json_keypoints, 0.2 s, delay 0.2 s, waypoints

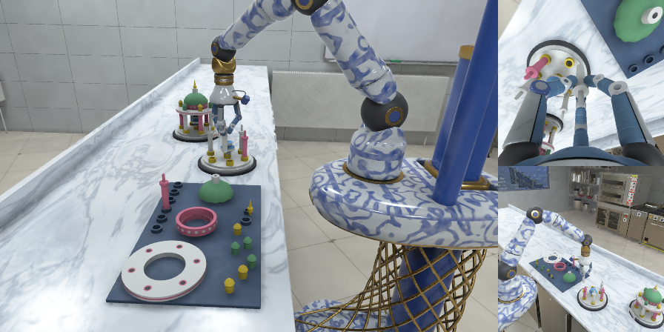R 485 -192 162, 0 0 -100, 94 34 0, 13, tips 0 -15 146, 12 7 147, -13 7 147. Base. Camera 389 849 509, 1 -91 -41, -100 -2 2
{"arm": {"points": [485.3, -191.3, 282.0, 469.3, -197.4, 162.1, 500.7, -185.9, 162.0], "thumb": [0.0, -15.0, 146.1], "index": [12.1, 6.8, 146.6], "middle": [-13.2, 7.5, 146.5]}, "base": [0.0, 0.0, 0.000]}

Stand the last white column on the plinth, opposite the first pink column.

{"arm": {"points": [471.5, -221.7, 248.4, 461.0, -226.3, 128.5, 479.8, -219.5, 128.2], "thumb": [0.0, -11.0, 144.0], "index": [6.7, 3.5, 143.2], "middle": [-7.7, 4.2, 143.5]}, "base": [0.1, 0.6, 0.000]}
